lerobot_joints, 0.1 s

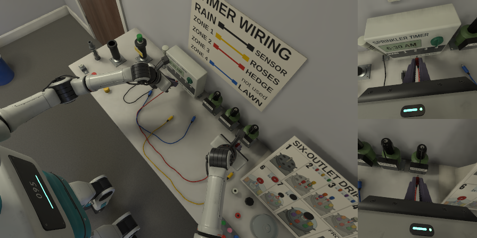R joints 74 31 -76 70 -129 61 42, 722 -208 70, 61 2 -79, 4 -100 0, 11. L joints 60 22 -50 71 -148 74 37, 715 197 68, 60 2 -80, 4 -100 0, 12. Torso joints 327. Base. Camera 369 -241 875, 28 31 -91, 77 -63 2
{"right_j1.pos": 73.9, "right_j2.pos": 30.7, "right_j3.pos": -76.2, "right_j4.pos": 70.5, "right_j5.pos": -129.0, "right_j6.pos": 60.9, "right_j7.pos": 42.0, "right_grip.pos": 9, "left_j1.pos": 59.9, "left_j2.pos": 22.3, "left_j3.pos": -50.0, "left_j4.pos": 71.1, "left_j5.pos": -147.7, "left_j6.pos": 74.0, "left_j7.pos": 37.0, "left_grip.pos": 9, "t1.pos": 327.0, "forward.pos": 0.0, "left.pos": 0.0, "turn_left.pos": 0.0}

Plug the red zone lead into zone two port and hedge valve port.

{"right_j1.pos": 73.7, "right_j2.pos": 30.6, "right_j3.pos": -76.3, "right_j4.pos": 70.3, "right_j5.pos": -129.2, "right_j6.pos": 60.6, "right_j7.pos": 42.0, "right_grip.pos": 0, "left_j1.pos": 59.8, "left_j2.pos": 22.2, "left_j3.pos": -50.1, "left_j4.pos": 70.9, "left_j5.pos": -147.8, "left_j6.pos": 73.7, "left_j7.pos": 37.0, "left_grip.pos": 0, "t1.pos": 327.0, "forward.pos": -0.1, "left.pos": -0.1, "turn_left.pos": 0.0}
